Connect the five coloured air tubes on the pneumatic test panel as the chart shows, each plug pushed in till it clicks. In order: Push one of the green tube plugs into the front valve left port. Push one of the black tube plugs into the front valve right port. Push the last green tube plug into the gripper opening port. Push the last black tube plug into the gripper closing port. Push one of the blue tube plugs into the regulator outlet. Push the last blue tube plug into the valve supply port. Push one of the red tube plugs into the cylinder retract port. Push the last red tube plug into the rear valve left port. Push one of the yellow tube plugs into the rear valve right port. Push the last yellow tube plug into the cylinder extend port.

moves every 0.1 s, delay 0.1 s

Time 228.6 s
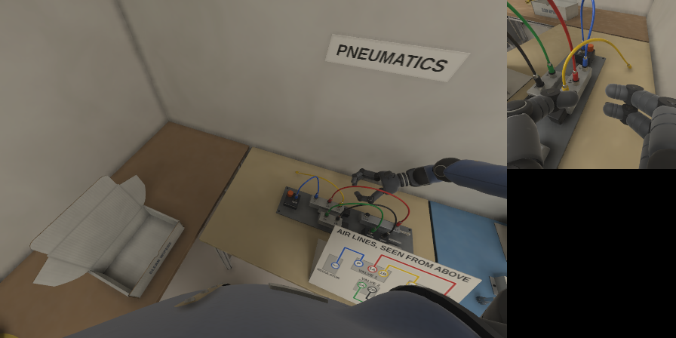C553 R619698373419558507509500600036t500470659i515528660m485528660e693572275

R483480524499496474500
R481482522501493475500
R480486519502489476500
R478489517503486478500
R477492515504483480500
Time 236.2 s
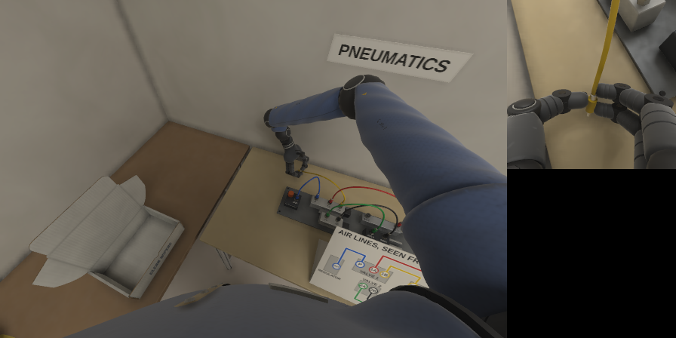C553 R571721409546583469427516433005t500485657i515512659m485514660e580578370

hold
R499498499
hold
hold
hold
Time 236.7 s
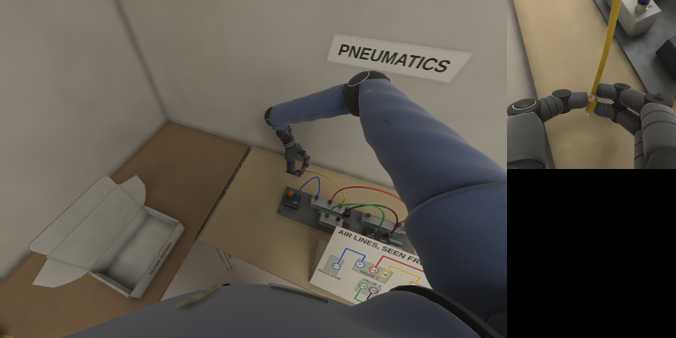C553 R571719409546583469427516433005t500485657i515512659m485514660e580577370

hold
hold
hold
hold
hold
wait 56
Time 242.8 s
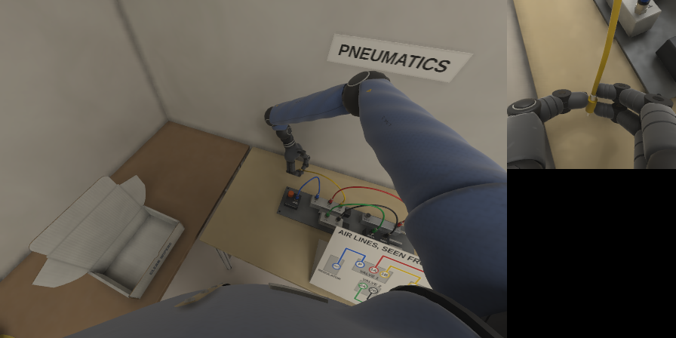C553 R571719409546583469427516433005t500485657i515512659m485514660e580577370

hold
hold
hold
hold
hold
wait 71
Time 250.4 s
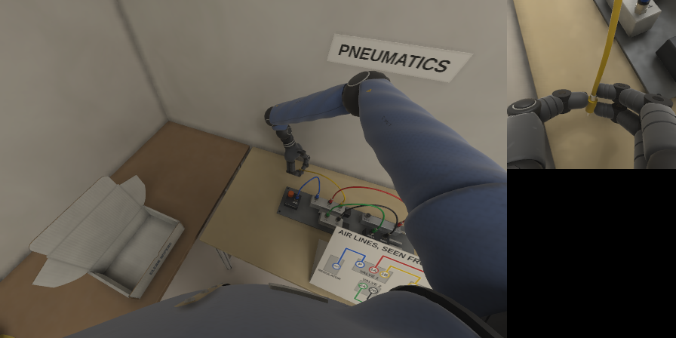C553 R571719409546583469427516433005t500485657i515512659m485514660e580577370

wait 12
R503491496505508504500e524484498
R506483493511516509500e557472494
R510477491514520512500t500511494i500491495m500489495
R508478489513520513500t500513493i500489494m500488494
R508478490513521512500t500515492i500488493m500486493
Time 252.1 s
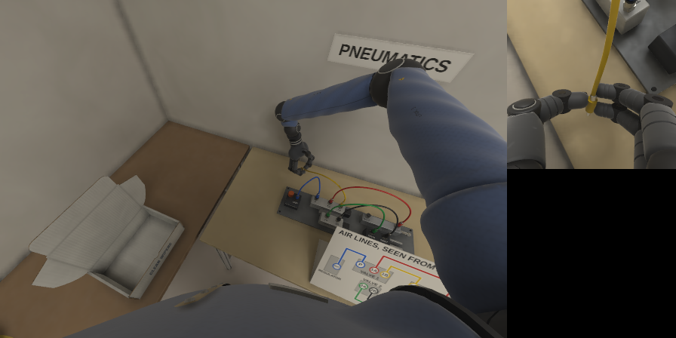C553 R573714406530592474413515452005t500485657i515512659m485514660e609565364

R507478491512522511500
R508479490511523509500
R509480489509524508500t500511494i500493497m500484492e557496468
R510482489508525507500e549497470
R512483488506525505500
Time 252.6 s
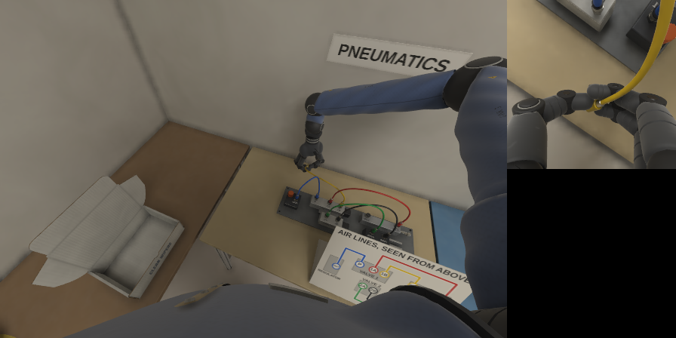C553 R576705403509598485401507488000t500492654i515503655m485513660e635561352

R512483488504526504500t500510495i500494498m500486492
R513484488502527503500t500509496
R514485489500527502500t500507498i500497500m500488494
R514486488499527503500t500509496i500496499m500486493e527501475
R515488488498526505500t500511494i500494497m500484491e528502473
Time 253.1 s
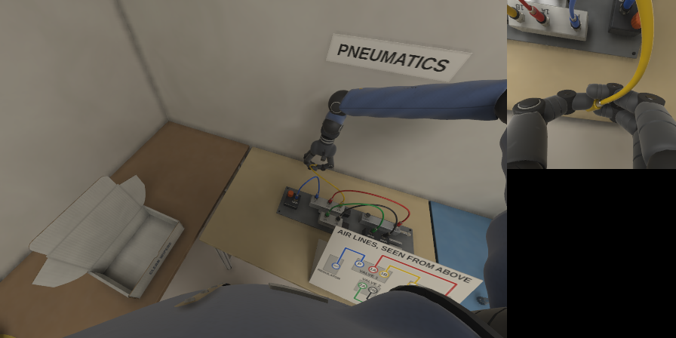C553 R583697397497600491408500539000t500491656i515502656m485513662e657561336

R517489488498525506500t500512493i500493496m500482489e528503472
R520491488497525508500t500511494i500495497m500483490
R520490489496524510500t500509496i500497499m500484492
R522493488495523512500t500510495i500496498m500483491
R522494489495523514500t500511494i500495497m500481489
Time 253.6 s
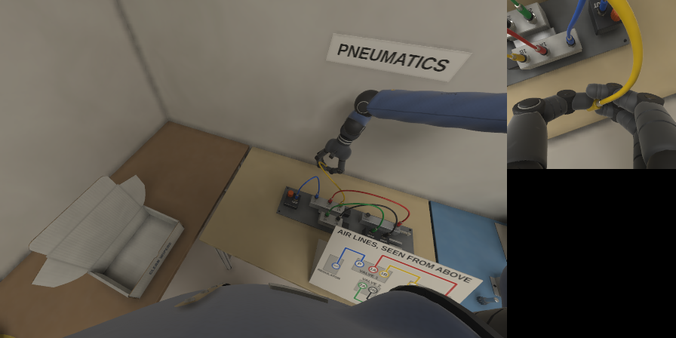C553 R591693392482598491432494573000t500491656i515502657m485515663e669562322

R523495488496523515500t500513493i500493496m500479488
R523495488496522516500e528507454
R524496487496521517500t500513492
R525497486496520518500
R529500482496518519500
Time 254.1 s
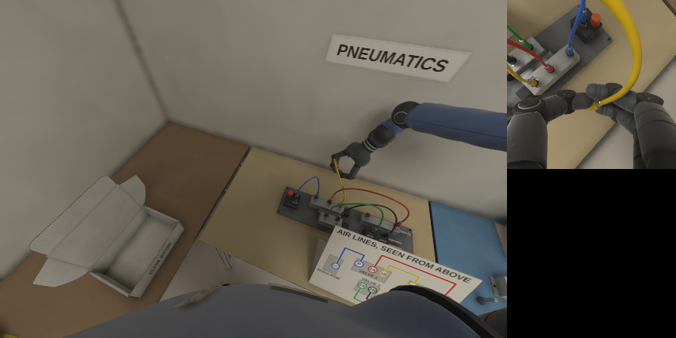C553 R602691387455589496469488594000t500491656i515501657m485515664e684566300

R533502479497515521500
R538504475499511524500
R541506471501508526500
R541508467501504526500
R538511464501500525500
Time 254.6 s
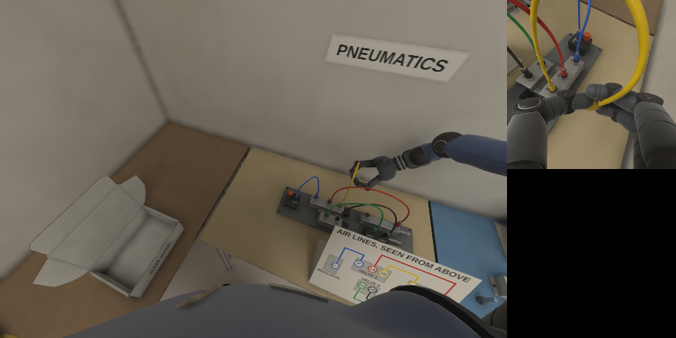C553 R621692375422562507500488599000t500491656i515501657m485515664e694571272

R533514460500494521500e496515504
R527516455499488518500e490514525
R517515457499484515500e484512542
R508515460499483512500
R498513467499485508500
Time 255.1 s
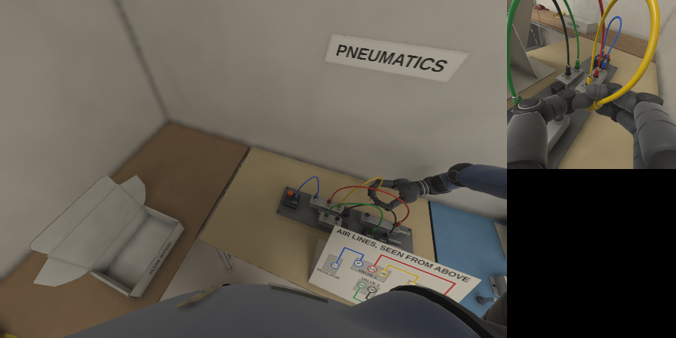C553 R635699354406534493488488599000t500491656i515501657m485515664e690576282

R491511474499487506500
R490507483500491504500
R494502493500495502500
Rt500513493m500480488
Rt500509495i500497498m500483490
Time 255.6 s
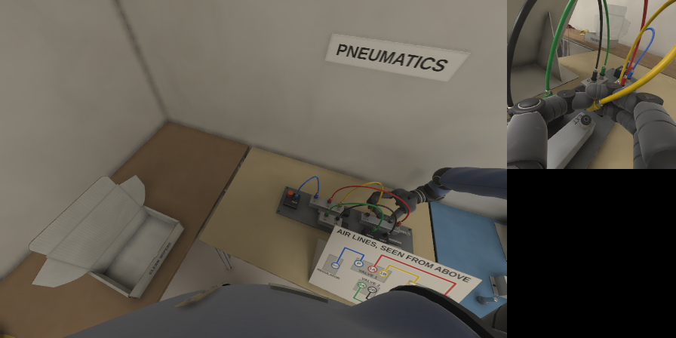C553 R634703344406526479475488596000t500491656i515501657m485515664e686577291

Rt500509496
hold
Ri500497498
hold
hold
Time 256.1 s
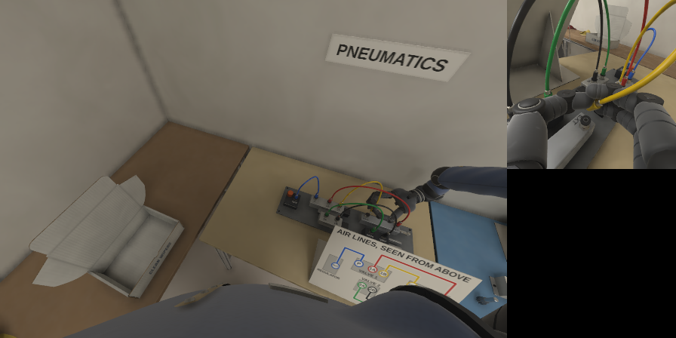C553 R634703344406526478474488596000t500491656i515502657m485516664e686577293

hold
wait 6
R498499497505496498500
R497500496511492496500
R497500497514489495500t500510495
R497501497513489495500t500509495
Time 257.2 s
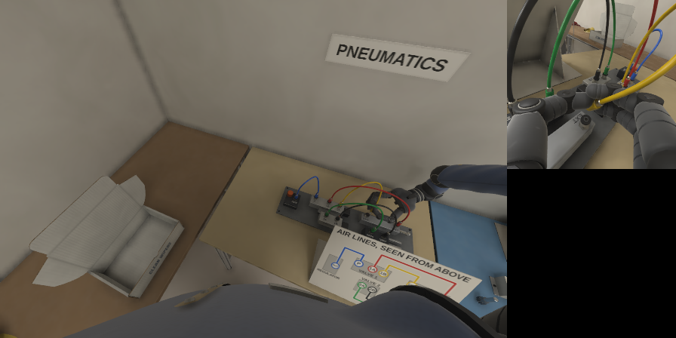C553 R633704343409531474467480592000t500491657i515502657m485516664e685572296

R497500497513489495500t500511494i500496497m500482489
R497500496513489494500t500510495i500496498m500482490e495491511
R497500496513489494500e496495505
R497501496513489495500t500511494i500495497m500481489e498497504
R497501496513489495500i500496497e499496502
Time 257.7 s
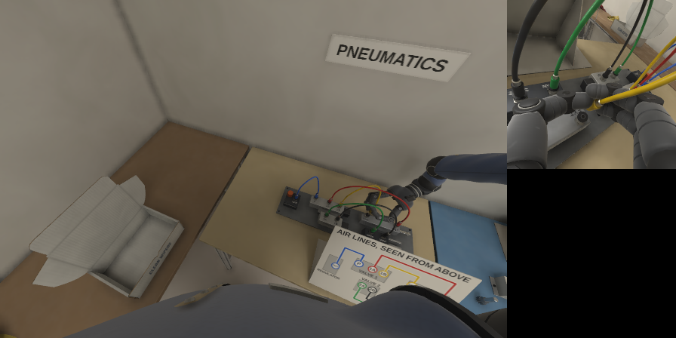C553 R633705342417545467450465579000t500491657i515502657m485516664e684567299

R497500496513489495500i500495497e500495500
R497499496513490495500t500510495i500497498m500482490e503495497
R497501496512490495500t500509495m500483490e502498494
R497500497508493497500
Rt500510495
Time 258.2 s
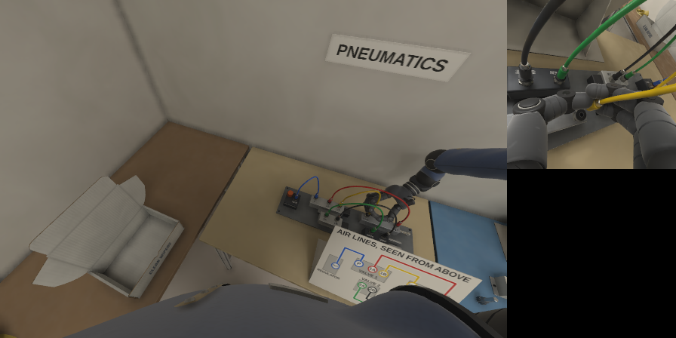C553 R632706340428559464433453558000t500491656i515501657m485516664e687564295

R499498499t500508496i500498499m500484491
Rt500506497i500499500m500486492
Rt500505498i500501500m500486493
hold
hold
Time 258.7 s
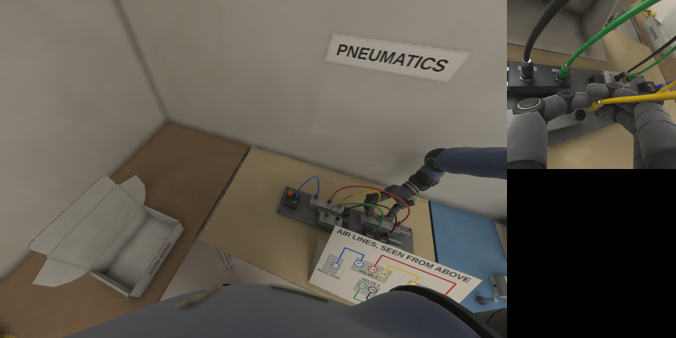C553 R632706340429561464431453555000t500490657i515502657m485516664e687563294

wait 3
R502501501
R505503502e495509505
R505504502e496512504
R503503501500500499500e496510503
R500502501e496509504
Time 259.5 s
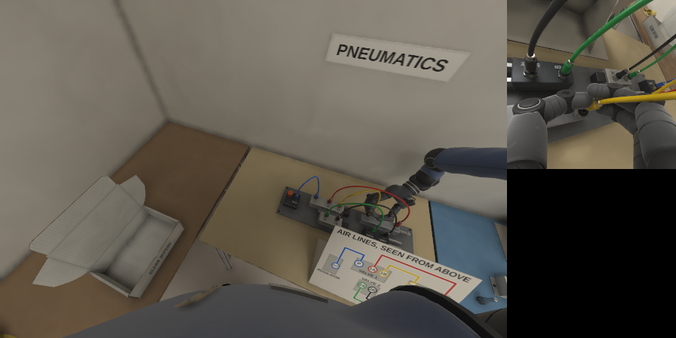C553 R634708341429561464432453555000t500490657i515503657m485516664e686566295

R498501499e496507503
R497502498e497510502
R498501499
R499502499i500499499
R499502499t500506497i500498499m500485492
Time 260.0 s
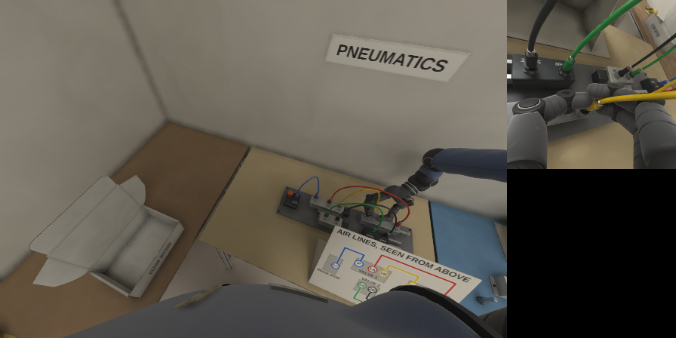C553 R634710341429561464431453555000t500491657i515503657m485516664e686569294

R499503498t500508496i500497499m500484491
R499502498t500509495i500496498m500483490
Rt500511494i500495497m500481489
Rt500512493i500494496m500480488
Rt500513492i500493496m500479488
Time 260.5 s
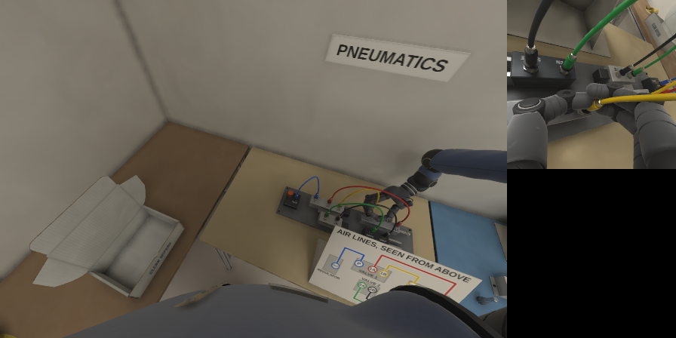C553 R634711341429561464431453555000t500491656i515502657m485516664e686570295

hold
hold
hold
hold
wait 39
R500501499
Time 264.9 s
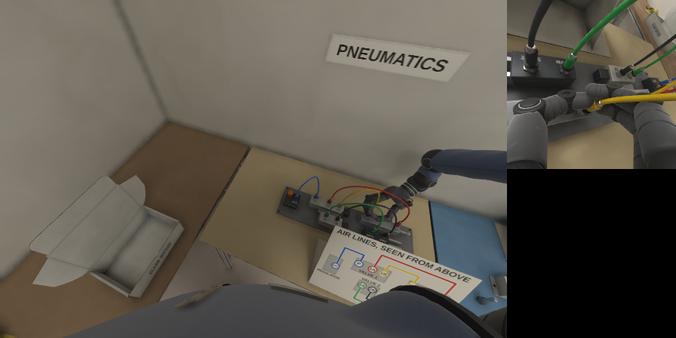C553 R634711341429561464431453555000t500492656i515501656m485516664e686570295

R500503499
R499504499
R499505499
R500506498
R500507498
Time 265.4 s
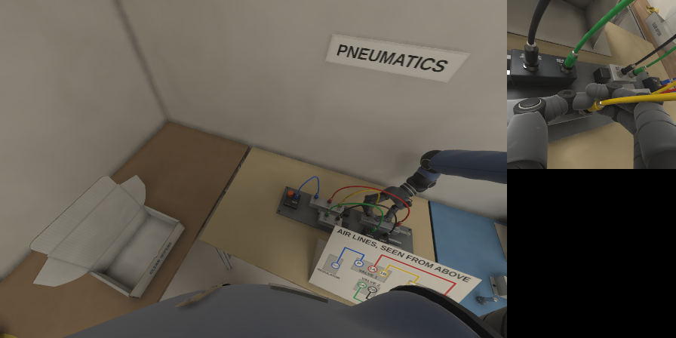C553 R635712342429561464431453555000t500492655i515501656m485516664e686571296

R500508498
R500507499
hold
hold
hold
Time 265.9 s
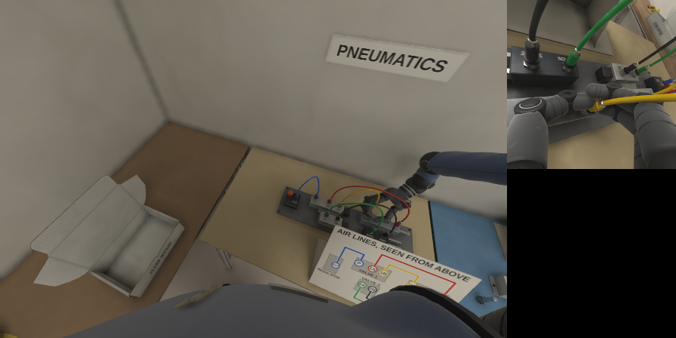C553 R635714342429561464431453555000t500493655i515501656m485517664e686572297

R500502499
R500499499
R499498499
R499497499
R499497499
hold
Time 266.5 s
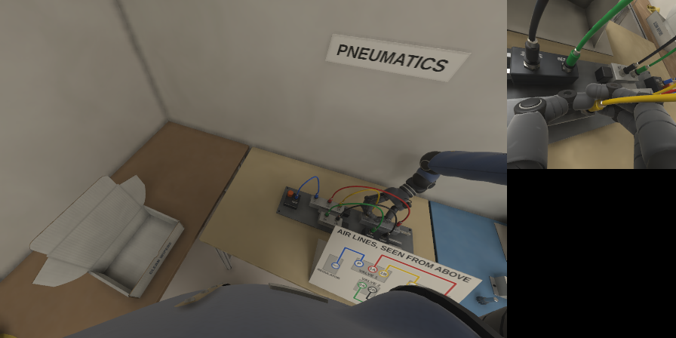C553 R634713341429561464431453555000t500493655i515501656m485517664e685571296

hold
Rt500509495i500497498m500481490
Rt500497500i500508501m500492494
Rt500485502i500515502m500506496
Rt500481504i500522503m500510497
Rt500482504i500519503m500511497
Rt500491502m500507499
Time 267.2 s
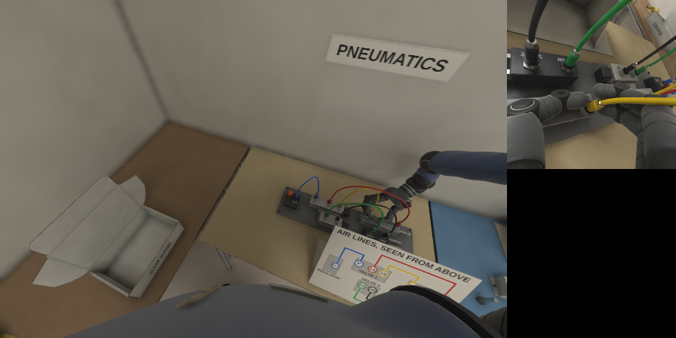C553 R634713341429561464431453555021t500477658i515519659m485523661e685571296

Rt500497500m500502499
hold
Rm500499500
hold
R499498501499503499500t500499500
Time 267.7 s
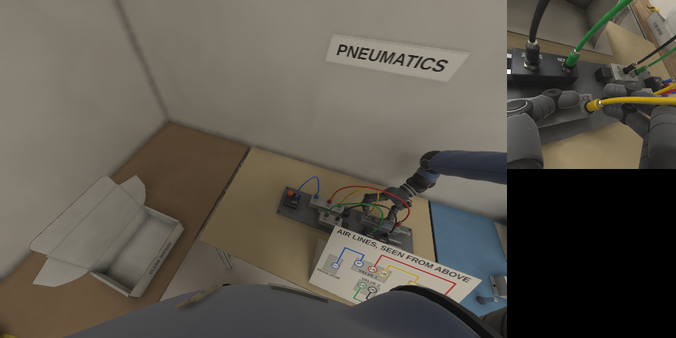C553 R634713341430561464431453555032t500472659i515527660m485527660e685571296

R498497505497508496500
R502496510497512493500
R509494516498515491500
R515493518498516490500
R517493518498517490500t500501500
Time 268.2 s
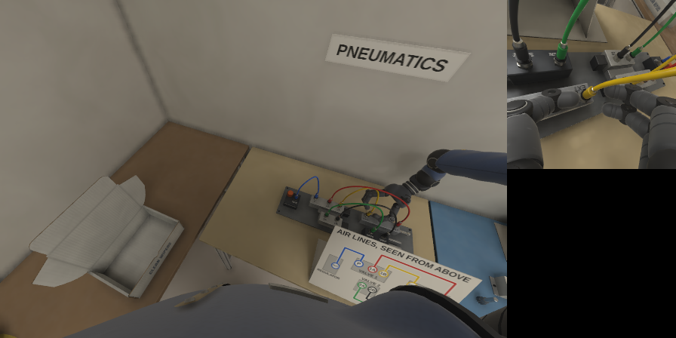C553 R638712348432569475439465571033t500471659i515527660m485527660e689570287

R512494515499513492500
R506496507500507496500
R500498502
hold
hold
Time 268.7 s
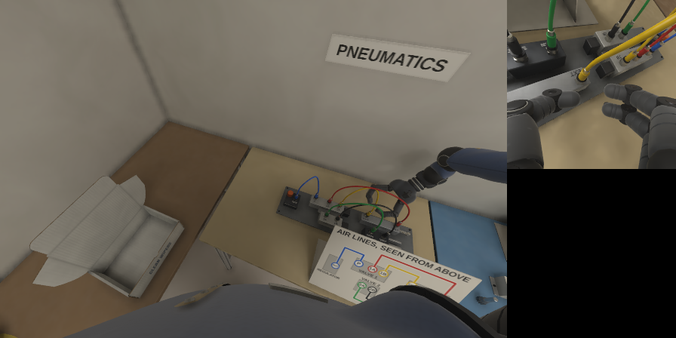C553 R641711352434573482446470578032t500472659i515527660m485527660e691569283

R503483510499509494500t500493500i500507500m500507500
R506467520497517489500
R506455522496519487500t500494500
R504454518496516489500e506480483
R503451514497512491500
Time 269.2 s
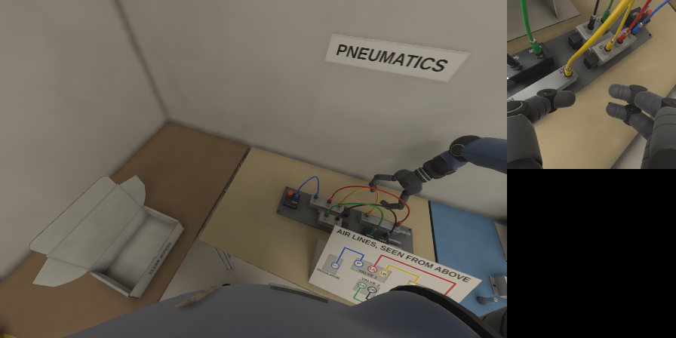C553 R644696361444583494462481591045t500465659i515533660m485533660e695562273

R502450510498508492500
R502449506497507493500
R502449504497507494500
R502449500497506496500
R502448498498505497500
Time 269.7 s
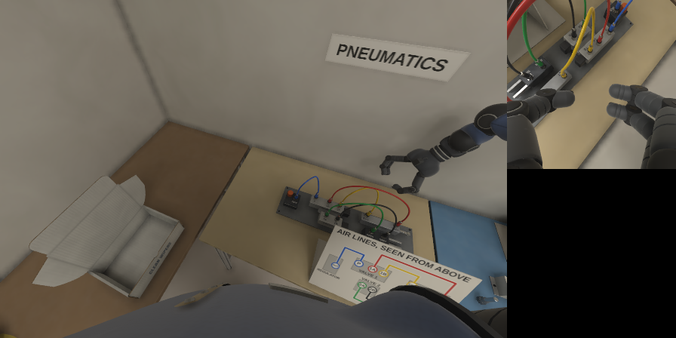C553 R646673365453588498473488595046t500465659i515534660m485534660e698556265

R502448496498506498500
R501452494497505498500
R500469495497503499500
R498487499
hold
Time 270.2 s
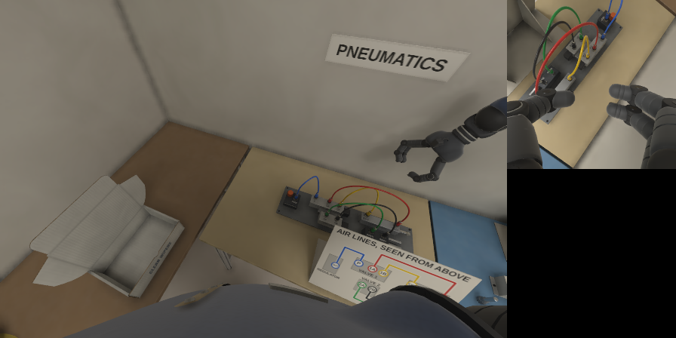C553 R648652364457590499481492598046t500465659i515534660m485534660e699552258

hold
R499499498
hold
hold
R498498498
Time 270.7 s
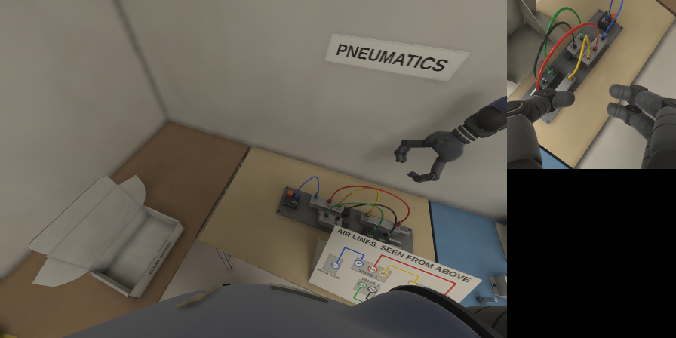C553 R648652364456590498480493598046t500465659i515534660m485534660e699552258

hold
hold
hold
hold
hold
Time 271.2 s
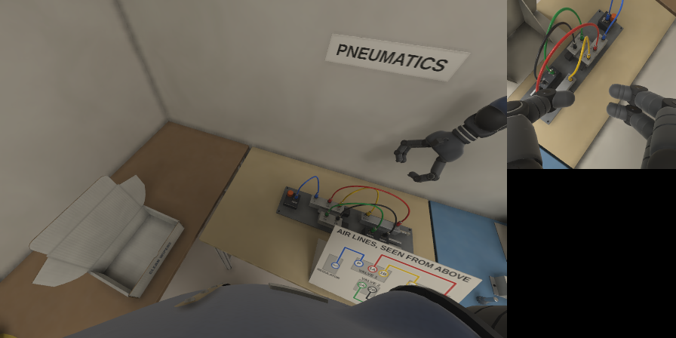C553 R647652364456590498480493598046t500465659i515534660m485534660e699552258

hold
hold
hold
hold
hold
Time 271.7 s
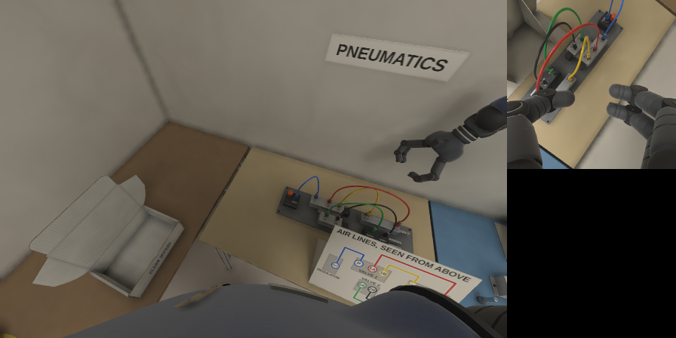C553 R647652364456590498480493598046t500465659i515534660m485534660e699552258

done
